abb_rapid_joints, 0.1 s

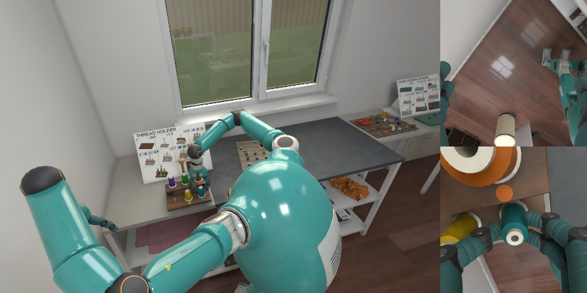R joints 109 48 -87 111 94 -76 -136, 422 -54 74, -1 0 -100, -75 -66 1, 21, tips 0 -20 145, 12 18 146, -12 18 147. L joints 68 128 -30 101 -55 105 -79, 315 484 359, 0 0 -100, 0 -100 0, 126, tips 0 75 145, 12 -74 147, -12 -74 147. Torso joints 432. Base. Camera -195 528 892, 52 -65 -56, -80 -60 -6
T_ROB_R: MoveAbsJ [109.3,48.3,-87.2,110.8,93.5,-76.3,-136.4], vmax, fine, tool0;
T_ROB_R: g_MoveTo 20.8;
T_ROB_R: Set_thumb [0.0,-20.2,145.0];
T_ROB_R: Set_index [11.5,17.7,146.3];
T_ROB_R: Set_middle [-11.5,17.7,146.8];
T_ROB_L: MoveAbsJ [67.7,128.4,-29.6,101.1,-54.8,105.0,-79.3], vmax, fine, tool0;
T_ROB_L: g_MoveTo 126.1;
T_ROB_L: Set_thumb [0.0,75.1,145.5];
T_ROB_L: Set_index [11.5,-74.1,146.5];
T_ROB_L: Set_middle [-11.5,-74.1,146.5];
Set_torso [432.0];
Set_base [0.0,0.0,0.0];

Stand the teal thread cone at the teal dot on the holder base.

T_ROB_R: MoveAbsJ [109.0,48.2,-87.4,110.8,93.1,-76.0,-136.4], vmax, fine, tool0;
T_ROB_R: g_MoveTo 5.8;
T_ROB_R: Set_thumb [0.0,-4.4,139.1];
T_ROB_R: Set_index [11.5,5.9,142.3];
T_ROB_R: Set_middle [-11.5,4.8,142.6];
Set_base [-0.1,-0.1,0.0];
